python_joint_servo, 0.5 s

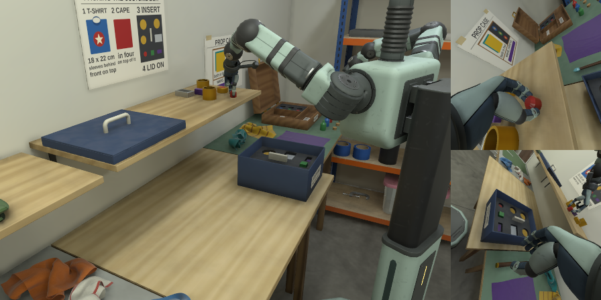R joints 160 64 10 118 32 -33 -109, 400 -280 282, 0 0 -100, 31 95 0, 35, tips 12 15 104, 17 63 106, 3 63 105, -11 64 102. L joints 122 19 54 73 38 -19 -55, 639 87 360, 0 0 -100, -85 53 0, 21, tips 13 -22 105, 20 -56 105, 5 -55 105, -8 -34 51. Torso joints 840. Base. Camera -429 994 693, 72 -58 -39, -63 -78 0
right.servo_j([2.795, 1.124, 0.176, 2.065, 0.555, -0.571, -1.896])
right.gripper.move(0.035)
right.move_thumb(0.012, 0.015, 0.104)
right.move_index(0.017, 0.063, 0.106)
right.move_middle(0.003, 0.063, 0.105)
right.move_ring(-0.011, 0.064, 0.102)
left.servo_j([2.135, 0.333, 0.937, 1.275, 0.661, -0.336, -0.966])
left.gripper.move(0.021)
left.move_thumb(0.013, -0.022, 0.105)
left.move_index(0.020, -0.056, 0.105)
left.move_middle(0.005, -0.055, 0.105)
left.move_ring(-0.008, -0.034, 0.051)
torso.move(0.840)
base.move(0.000, 0.000, 0.000)

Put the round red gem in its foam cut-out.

right.servo_j([2.796, 1.125, 0.176, 2.065, 0.556, -0.571, -1.896])
right.move_index(0.017, 0.064, 0.106)
left.servo_j([2.154, 0.328, 0.937, 1.266, 0.672, -0.357, -0.964])
left.gripper.move(0.007)
left.move_thumb(0.013, -0.035, 0.101)
left.move_index(0.020, -0.050, 0.104)
left.move_middle(0.005, -0.048, 0.102)
left.move_ring(-0.008, -0.034, 0.048)
